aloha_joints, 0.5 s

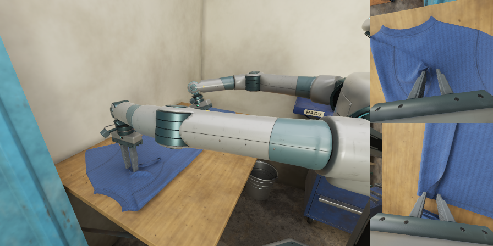R joints 87 29 -95 57 -77 104 -61, 672 -287 32, -41 1 -91, 91 -1 -41, 34. L joints 91 17 -106 42 -77 82 -67, 803 225 26, -3 0 -100, 100 -1 -3, 34. Torso joints 624. Base. Camera 253 696 538, 47 -78 -41, -86 -51 -1
[1.589, 0.293, -1.845, 0.736, -1.347, 1.432, -1.162, 0.26, 1.514, 0.499, -1.662, 0.987, -1.346, 1.807, -1.057, 0.27, 0.624, 0.000, 0.000, 0.000]

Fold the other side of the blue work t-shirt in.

[1.582, 0.265, -1.838, 0.674, -1.381, 1.348, -1.189, 0.26, 1.527, 0.482, -1.657, 0.949, -1.402, 1.731, -1.087, 0.27, 0.624, 0.000, 0.000, 0.000]
